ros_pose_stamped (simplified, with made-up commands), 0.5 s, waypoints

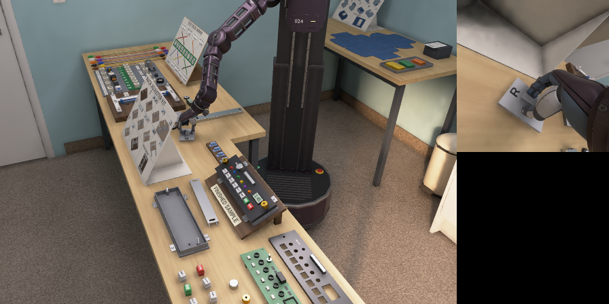R 439 -495 784, 0 0 -100, 13 -99 0, 26, tips 13 20 104, 20 58 106, 6 59 105, -8 34 55, -18 33 50. Base. Camera 1960 -127 1707, -83 -10 -55, -12 99 0
pose: {position: {x: 0.4387, y: -0.4947, z: 0.7835}, orientation: {x: -0.998, y: -0.068, z: 0.001, w: 0.001}}
gripper: {position: 0.0257}
thumb: {thumb_x: 0.0130, thumb_y: 0.0202, thumb_z: 0.1043}
index: {index_x: 0.0198, index_y: 0.0585, index_z: 0.1057}
middle: {middle_x: 0.0055, middle_y: 0.0585, middle_z: 0.1052}
ring: {ring_x: -0.0079, ring_y: 0.0339, ring_z: 0.0555}
little: {little_x: -0.0180, little_y: 0.0331, little_z: 0.0503}
base: {forward: 0.0000, left: 0.0000, turn_left: 0.000}

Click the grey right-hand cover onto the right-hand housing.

pose: {position: {x: 0.4388, y: -0.4948, z: 0.7837}, orientation: {x: -0.997, y: -0.072, z: 0.000, w: -0.001}}
gripper: {position: 0.0000}
thumb: {thumb_x: 0.0126, thumb_y: 0.0291, thumb_z: 0.1044}
index: {index_x: 0.0199, index_y: 0.0466, index_z: 0.1053}
middle: {middle_x: 0.0055, middle_y: 0.0482, middle_z: 0.1053}
ring: {ring_x: -0.0080, ring_y: 0.0332, ring_z: 0.0546}
little: {little_x: -0.0180, little_y: 0.0331, little_z: 0.0498}
base: {forward: -0.0001, left: -0.0001, turn_left: 0.000}
